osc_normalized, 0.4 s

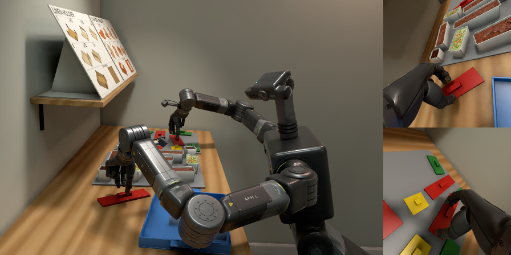R 553 -453 909, 0 1 -100, 46 -89 -1, 68, tips 15 5 124, 24 88 126, 6 88 125, -10 41 66, -21 39 60. L 611 167 895, 0 0 -100, -64 77 0, 35, tips 15 -22 125, 24 -72 125, 6 -72 125, -10 -40 66, -21 -39 60. Base. Camera 306 1130 1365, 10 -96 -25, -99 -12 7

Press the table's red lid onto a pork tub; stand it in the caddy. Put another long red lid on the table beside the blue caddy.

[-0.025, -0.233, -0.030, -0.003, -0.006, -0.174, -0.42, 0.000, 0.000, 0.000, 0.000, 0.000, 0.000, 0.000, 0.000, 0.000, 0.000, 0.000, 0.000, 0.000, 0.000, 0.000, -0.001, -0.002, 0.001, 0.000, 0.000, 0.000, 0.26, 0.000, 0.000, 0.000, 0.000, 0.000, 0.000, 0.000, 0.000, 0.000, 0.000, 0.000, 0.000, 0.000, 0.000, 0.000, 0.000, 0.000, 0.000]
